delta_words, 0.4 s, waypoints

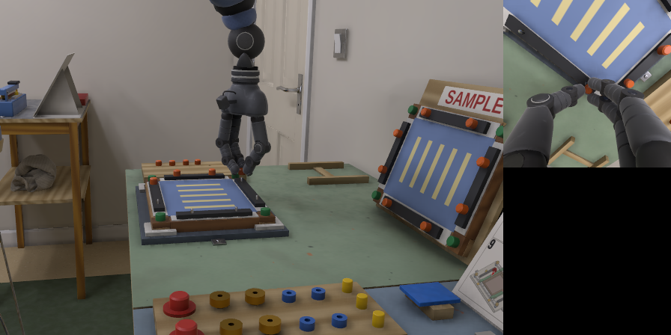R -11 262 1137, 0 100 0, -76 0 64, 3, tips 0 -15 177, 15 11 178, -15 11 178. Base. Camera 339, 1 23 97, 100 -3 0

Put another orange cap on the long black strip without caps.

R down 4 near 8 tipaway 0 close 3t500503499i500498499m500498499 B500500500
